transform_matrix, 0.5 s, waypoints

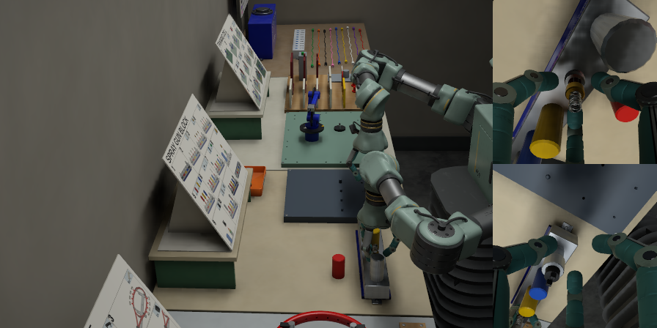R 392 -103 137, 0 0 -100, -100 10 0, 41, tips 0 -29 146, 25 14 147, -25 14 146. L 417 158 64, 0 0 -100, 58 82 0, 38, tips 0 27 147, 24 -14 146, -23 -13 146. Base. Camera 693 1539 1037, 2 -89 -46, -100 0 -5
right matrix: -0.099 -0.995 0.003 0.392 -0.995 0.099 0.005 -0.103 -0.005 -0.002 -1.000 0.137; gripper: 0.041; thumb: 0.000 -0.029 0.146; index: 0.025 0.014 0.147; middle: -0.025 0.014 0.146
left matrix: -0.817 0.576 0.003 0.417 0.576 0.817 0.000 0.158 -0.002 0.002 -1.000 0.064; gripper: 0.038; thumb: 0.000 0.027 0.147; index: 0.024 -0.014 0.146; middle: -0.023 -0.013 0.146
base: 0.000 0.000 0.000

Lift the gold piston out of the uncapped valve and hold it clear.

right matrix: -0.099 -0.995 0.003 0.392 -0.995 0.099 0.005 -0.103 -0.006 -0.002 -1.000 0.137; gripper: 0.031; thumb: 0.000 -0.025 0.146; index: 0.020 0.012 0.146; middle: -0.021 0.012 0.146
left matrix: -0.817 0.576 0.005 0.417 0.576 0.817 0.000 0.158 -0.004 0.003 -1.000 0.062; gripper: 0.028; thumb: 0.000 0.020 0.147; index: 0.020 -0.012 0.146; middle: -0.019 -0.011 0.146
